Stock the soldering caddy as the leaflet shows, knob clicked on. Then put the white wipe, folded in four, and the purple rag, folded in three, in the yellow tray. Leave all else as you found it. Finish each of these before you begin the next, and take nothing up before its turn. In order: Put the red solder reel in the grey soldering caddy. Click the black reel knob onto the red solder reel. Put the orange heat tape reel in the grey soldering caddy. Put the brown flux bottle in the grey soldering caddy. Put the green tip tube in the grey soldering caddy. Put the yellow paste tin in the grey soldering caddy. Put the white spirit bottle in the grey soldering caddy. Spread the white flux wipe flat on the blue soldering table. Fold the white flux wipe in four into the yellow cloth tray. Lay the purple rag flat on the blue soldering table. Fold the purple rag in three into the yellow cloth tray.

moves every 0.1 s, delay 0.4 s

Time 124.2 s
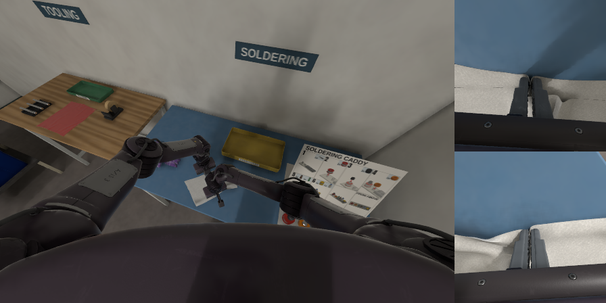C557 R482708316497600507411500455002e550608280 L469707344503600494589500545005e440585303 E500557

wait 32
R503501499e500498503 L500501498
R503500499e500498503 L500500498
R502499499e500499501 L500498499
R502496498501501500500e503499500 L500495498501499500500
R501485498503501502500 L500485498502499500495
R500473498504500504500 L500473498503500498500e475478509
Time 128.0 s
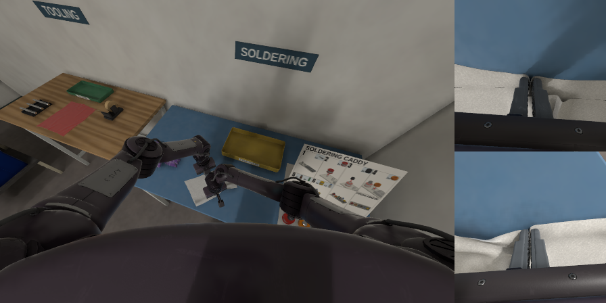C557 R482707316497600507411500455002e550608280 L469707344503600493589500545004e440585303 E500557

R499465499506500505500 L501464499504500497500
R500461499507500505500 L501460499504500497500
R500459500507500506500 L501458499503500497500
R500459501507500506500e522496501 L501459499503500497500
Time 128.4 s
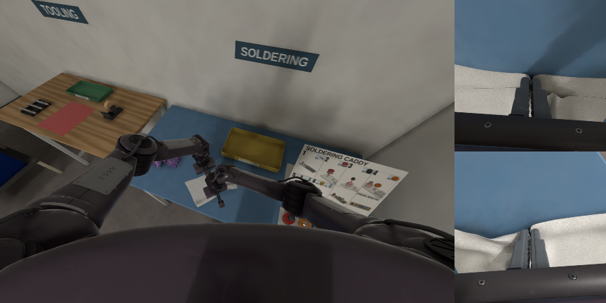C557 R483705315496600509410501456002e553608279 L469705343503600494589500546003e436582303 E500557

R500460500507500505500e519495502 L501460499503500497500
R499459500507500505500 L501460499504500497500
R499459500507499506500 L501459500504500497500
R499460499508499506500 L501460499503500497500
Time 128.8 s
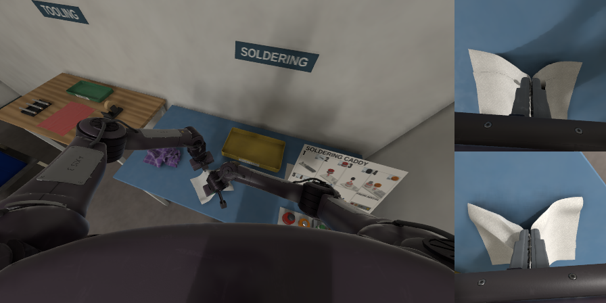C557 R482688315488598519410497456002e565607278 L469688344508600501589493545002e421569306 E500557

R500461500507500505500 L501462499503500497500
R500466500506500504500e508496501 L501467499503500497500e486482495
R500480500 L501480500502500498500
R501494500501500501500 L501493499
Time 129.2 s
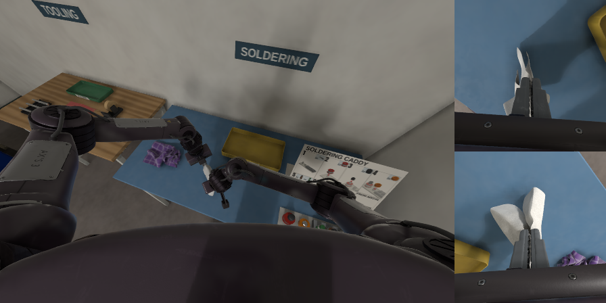C557 R482670315480594529411495455002e573606278 L469670344512599506588486545002e409559304 E500557

hold
R501500499
R500499498
hold
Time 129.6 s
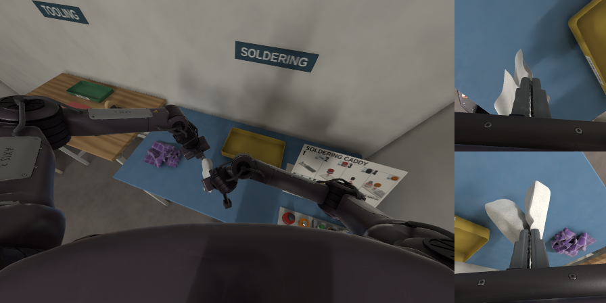C557 R482657316474589537411493454002e577605278 L469657344516598511588481544002e403552302 E500557

hold
hold
hold
hold
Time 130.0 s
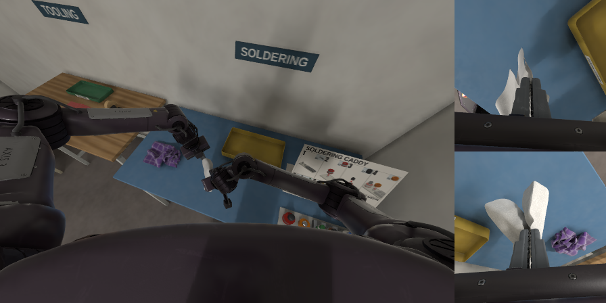C557 R482657315474589537411493454002e577605277 L469657344516598510588481544002e403552301 E500557

hold
hold
hold
hold
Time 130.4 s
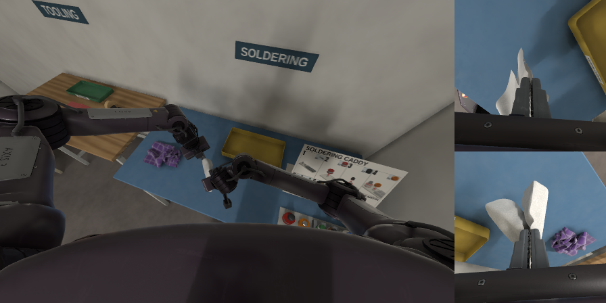C557 R482657316474589537411493454002e577605277 L469657344516598510588481544002e403552301 E500557

hold
hold
B501500499
B507500492
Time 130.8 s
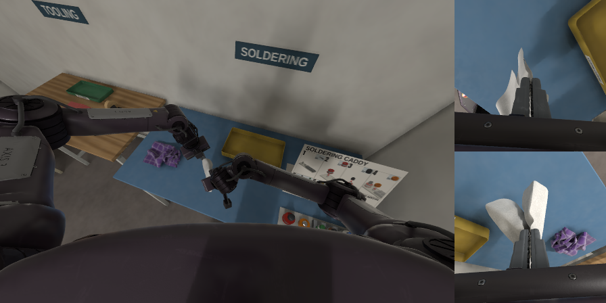C557 R482657316474589537411493454002e577605277 L469657344516598510588481544002e403552301 E500557

B516500481
B525500471
B533500462
B539500456
B542499452
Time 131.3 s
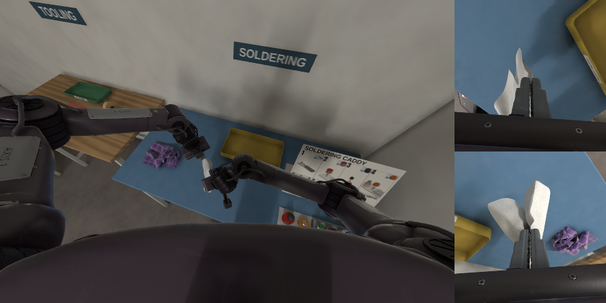C557 R482656316474589537411493454002e577605279 L469656345517598511588480544002e402552301 E500557

B541499452
B538499455
B533499461
B526500470
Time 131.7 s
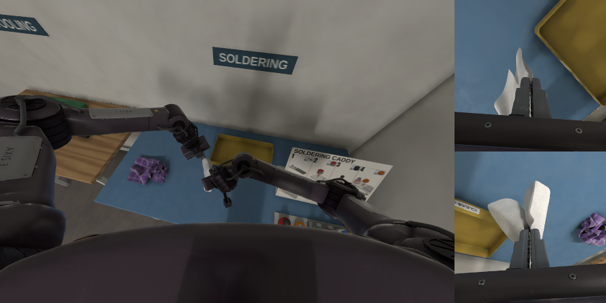C557 R482657316474589536411493454002e577605277 L469657344517598510588481544002e402552298 E500557

B517500480
B507500491
hold
hold
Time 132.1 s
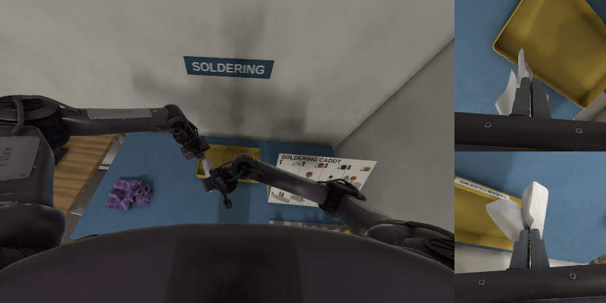C557 R482657315474589536411493454002e577605276 L469657343516598510588481544002e401552298 E500557

hold
hold
hold
hold
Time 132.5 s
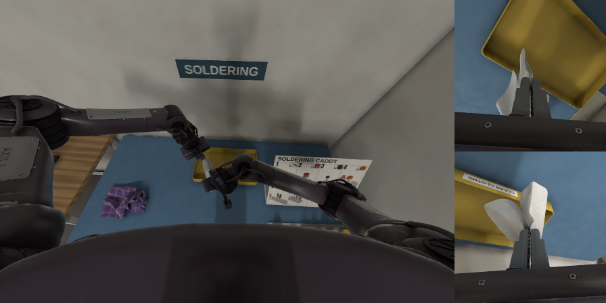C557 R482657315474589537411493454002e577605277 L469656343516598510588481544002e402552301 E500557

hold
hold
hold
hold
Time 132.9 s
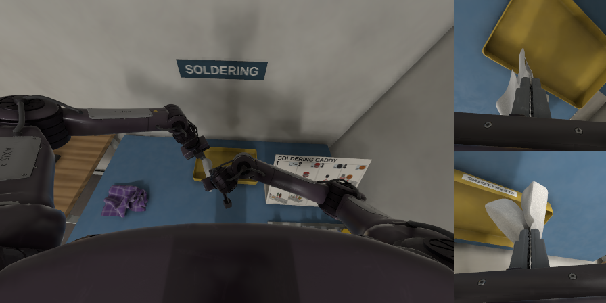C557 R482657316474589536411493454002e577605277 L469657344516598510588481544002e403552301 E500557

hold
hold
hold
hold
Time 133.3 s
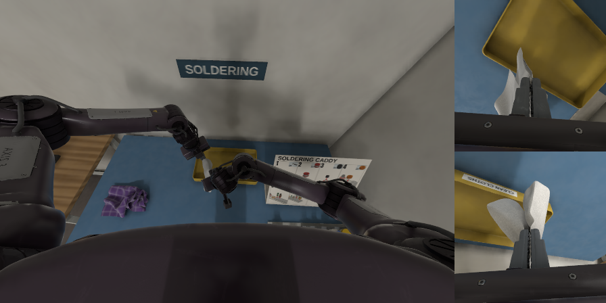C557 R482657316474589537411493454002e577605278 L469657344516598511588481544002e403552302 E500557

hold
hold
R507498513500495497500 L504498508500495498500
R513499527500491494500 L507499517500489496500
R517502535500488492500 L508502524501486495500
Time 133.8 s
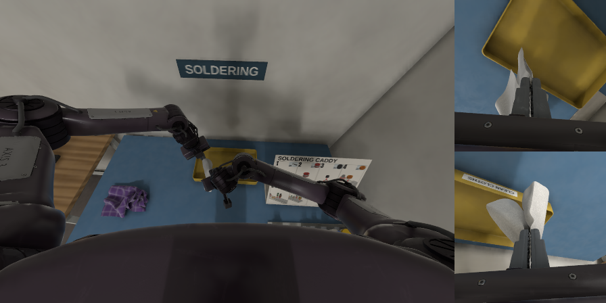C557 R482657316474589536411493454002e577605277 L469657344516598510588481544002e403552301 E500557

R519503538501487491500 L509504527501484494500
R520502539502487491500 L510503527501483494500
R520502538503487491500 L510502526502484494500
R519502538503486491500e499480519 L509502525503484494500
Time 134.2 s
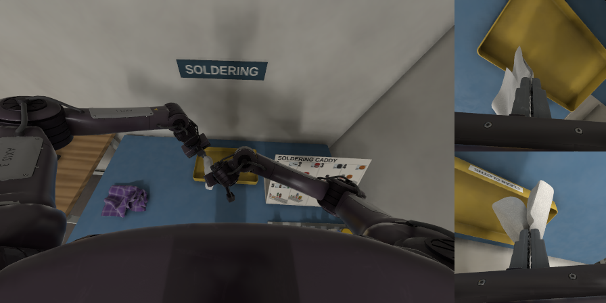C557 R484656322475590535415497448002e577603280 L471656348518598512583478551002e404553302 E500557

R519502539504486491500e498480519 L509502526503483494500
R519502540505486491500 L509502527503483495500
R519502539505486492500 L508503527504483495500
R519501539505486493500 L508503526504483495500
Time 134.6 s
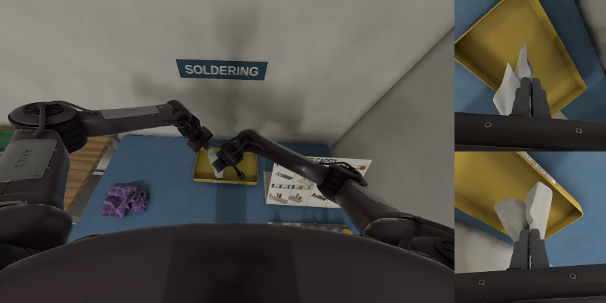C557 R493658338481593532427509432002e577596287 L474658360523596518566471569002e407558303 E500557

R519501539506486493500 L508502526504484495500
R518501540507485493500 L508501526504484495500
R517501540508485493500 L508502526505483496500e523509505
R517501539508485494500 L507504526505483497500
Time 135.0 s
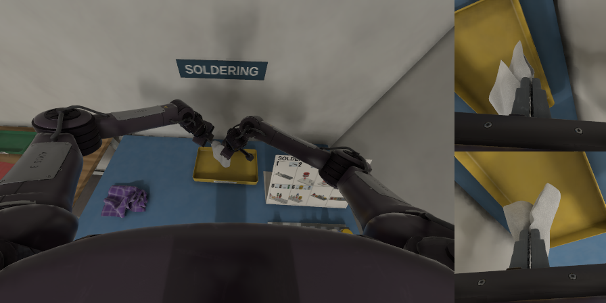C557 R501660356486593534446522419002e576589294 L478660372525592528543463582002e412563304 E500557

R517503537508485494500 L506506524504485497500
R515510531506487494500 L504516515501489500500
R511519522503491494500 L502527504498493503500
R505527507500496495500 L500529493497496503500
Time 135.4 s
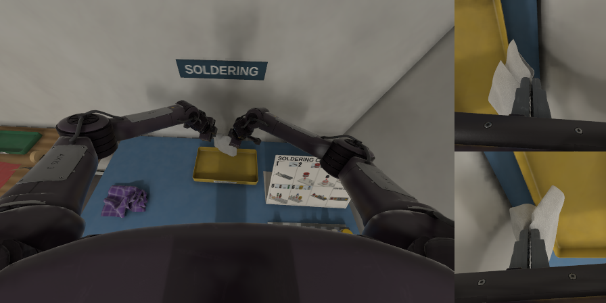C557 R509661375488591540468535412002e575582298 L482661384523589540519456588002e419567305 E500557

R501529493498499495500 L498526484497499503500
R498523479 L497517475499500502500
R498513471501501498500e510507494 L497507470502499501500
R499507467502501498500 L497503467
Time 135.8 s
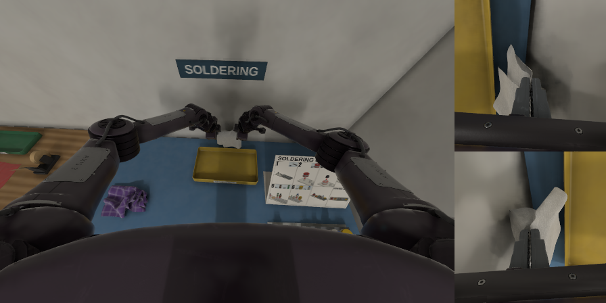C557 R515666389488589545488543411002e570580301 L483669391516588544503455589002e431573306 E500557

R498506466 L498504467501500501500
R499507466500500499500 L498507468499500501500e489501496
R499509467498500499500 L499510469497500501500
R498512468497500499500 L498512470496500502500
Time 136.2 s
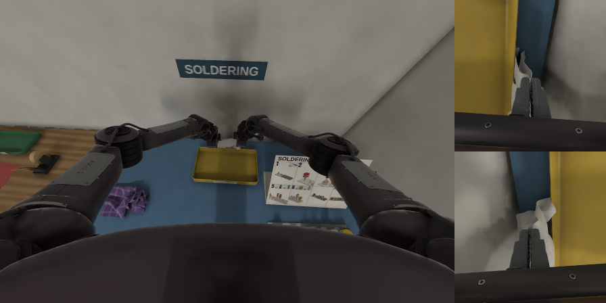C557 R515676382492590544491543410002e569583299 L483677382513589544503456590002e428577304 E500557

R498514469497500499500 L498515469496500502500
R499517470497500499500 L497516472497500501500
R498519472497500499500 L498518474497500501500
R498521474498500499500 L499520476
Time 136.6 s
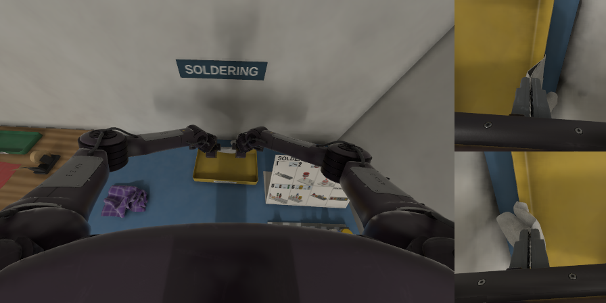C557 R514679369494590544492543410002e576586296 L482680369511590543503456590002e420578302 E500557

R498523476 L499522477499500500500
R499522479499500500500 L499521480
R499521483e494506497 L499520483
R499521484 L499520485
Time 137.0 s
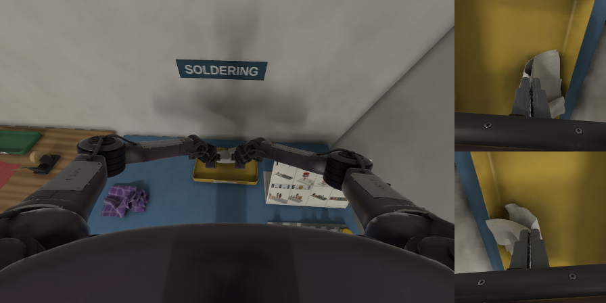C557 R513687356496592540492539408002e578590292 L481688357509592538504461592002e418581299 E500557

R499519487500500500522 L499518487500500500522e508508498
R500511492 L500511492
R500503496
L500499498
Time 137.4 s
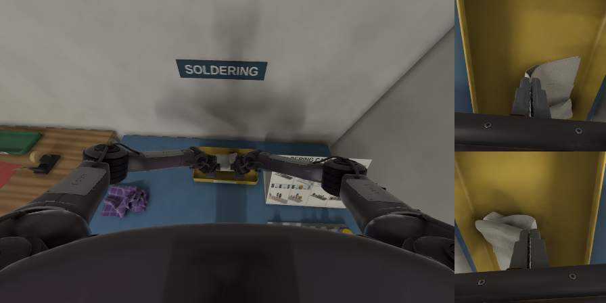C557 R513697347496592538492538408002e576594290 L481697349509592537504462593002e419586297 E500557

hold
hold
hold
hold
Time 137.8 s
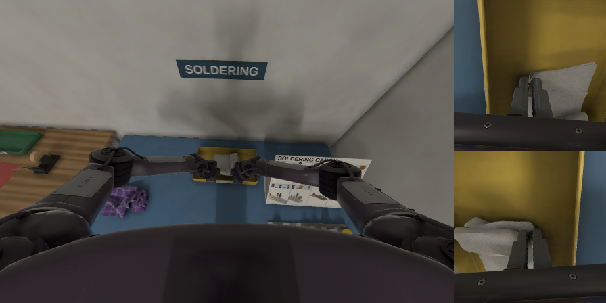C557 R512702344496592538492538408013e575596289 L480703346509592537504462593012e420588296 E500557

R500486496499500500500 L500486496498500500500
R500473492497500501500 L500473492497500500500
R500463489496500501500 L499463490496500500500
R499460487495499501500 L499460488495500499500
R499462489495499501500e511489503 L500463489495500499500e486483504
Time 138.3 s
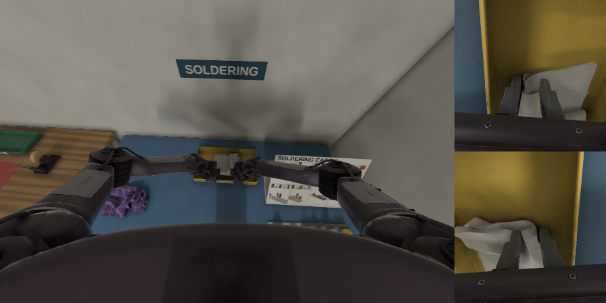C557 R512702343496593538492537408024e575596288 L480702345509593537505463593024e420588296 E500557

R500470492496500501500 L500470491496501500500
R500483495 L499482495
hold
R500499499
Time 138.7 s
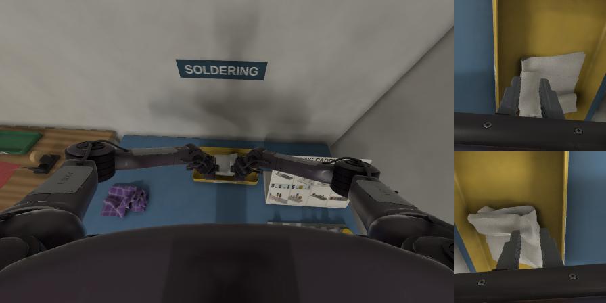C557 R512686339494595532492532405024e582592288 L480686341510595531504469595024e412582297 E500557

hold
R502498498499501500500 L502500501501500500476
R513494492497504500500 L507506511504503501500
R525491485496508500500 L513512523508506501500
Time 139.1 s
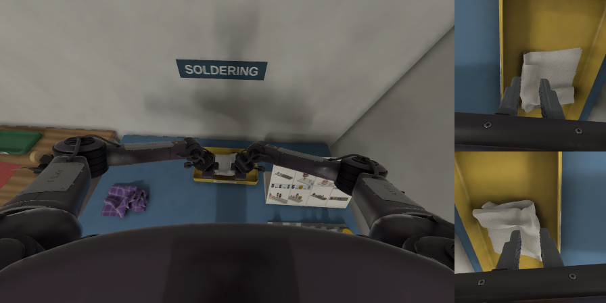C557 R512680337493595530492529405024e585590289 L480680339510595528505471596024e409578297 E500557

R531490482495511499500 L518514529510507501500
R529490483495510499500 L520515532511508502500
R518493490497506500500 L520516533512508501500
L518516532512508500500e531508505
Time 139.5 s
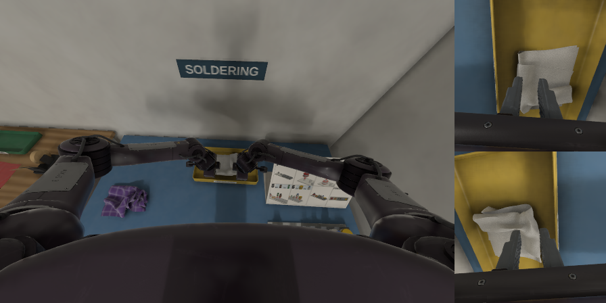C557 R516678335495596527488526404024e587590288 L482682343511594532508467594013e412579298 E500557

L515516529510507500500
L513517527508506500500
L510519521505504500500
L507518516503502500500
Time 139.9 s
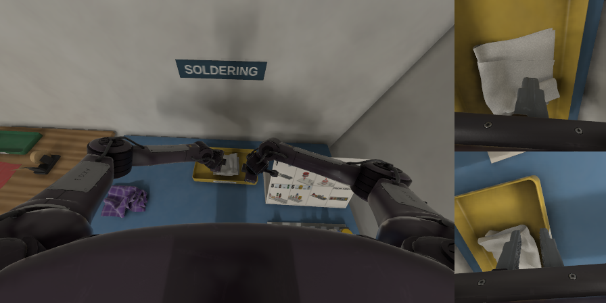C557 R525675330498597522476521405024e593589284 L490690358513588545519453586000e422582300 E500557

R500499498 L504515511
L502513506
L500511502
L499508500
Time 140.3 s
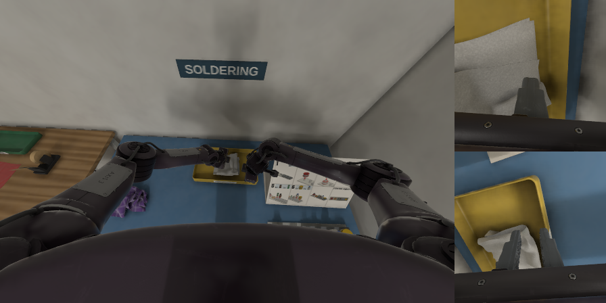C557 R525675330498598522476521405024e594589284 L496698369517584552526445579000e436587300 E500557

L498504499
L499500498
hold
hold
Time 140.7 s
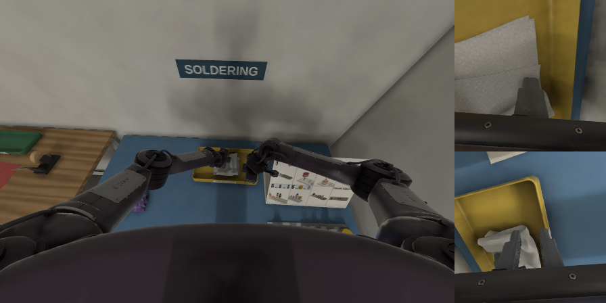C557 R525675330498598522476521405024e593589284 L497704372517583553526445579000e445592296 E500557

hold
hold
R499499499
R498499499 L498499498
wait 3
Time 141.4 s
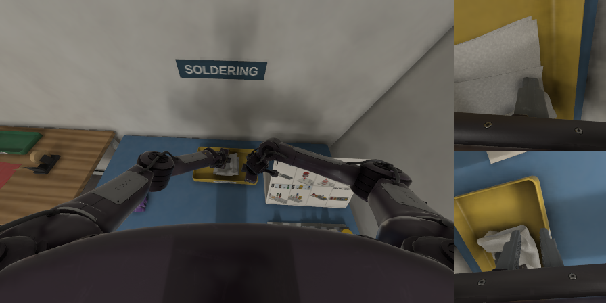C557 R525675330498598522476521405024e593589284 L497705372517583553526444579000e447593296 E500557

L497498498
L494497498
L492498499
L491498500
L492498499
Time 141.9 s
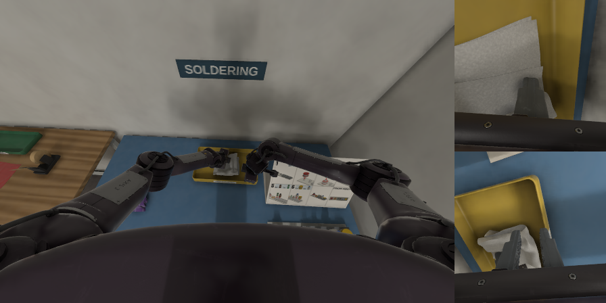C557 R525675330498598522476521405024e593589284 L497705372517583553526444579000e446593296 E500557

L492498499
L491499499
L491499499
L492498499
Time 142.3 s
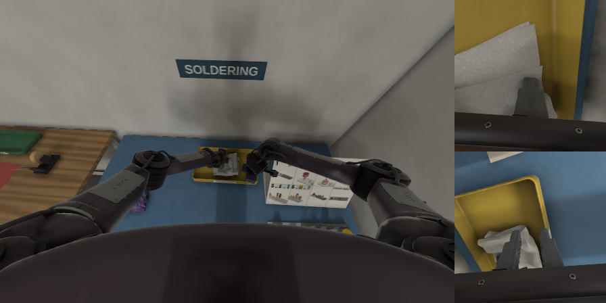C557 R525675330498598522476521405024e593589284 L494704372517583553526445579000e443593296 E500557

L492498499
L495499499
L498499499
hold
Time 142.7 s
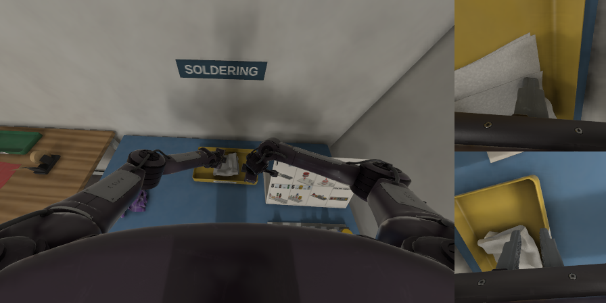C557 R525675330498598522476521405024e593589284 L491704372517583553526444579000e440592297 E500557

hold
hold
hold
hold
hold
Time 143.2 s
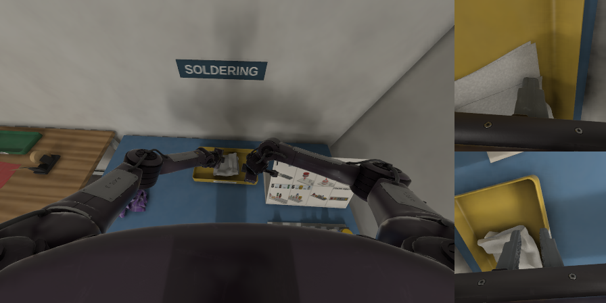C557 R525675330498598522476521405024e593589284 L489704372517583553526444579000e439592297 E500557

L502493499
L505489499
L508492498
L511498498
L509502498
L504505498
L501506498
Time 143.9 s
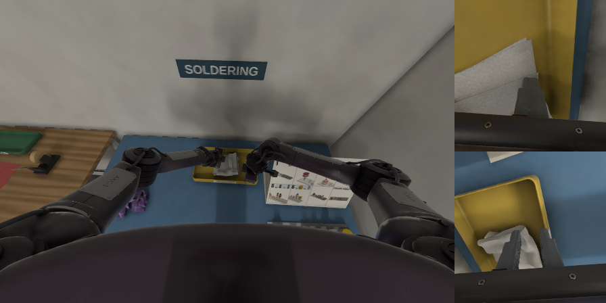C557 R525675330498598522476521405024e593589284 L490702372517583553526444579000e438591298 E500557

L500505499
L499502499
L498500498
L495500498
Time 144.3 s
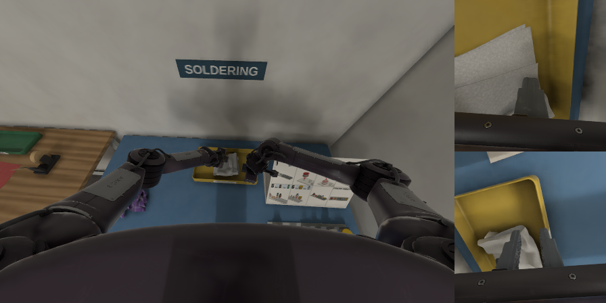C557 R525675330498598522476521405024e593589284 L493703372517583553526445579000e441592297 E500557

L492500499
L490500499
L489500499
L489500499
